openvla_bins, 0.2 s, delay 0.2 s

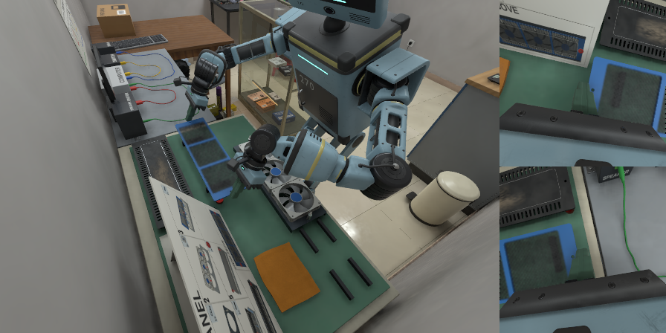R -253 -201 945, -45 73 52, -47 -69 55, 0. L -47 85 705, -43 76 49, -49 -65 58, 0. Base. Camera 1515, 5 -66 -75

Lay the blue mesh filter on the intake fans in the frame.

162 134 121 128 128 128 1 162 134 122 128 128 128 0 128 128 128
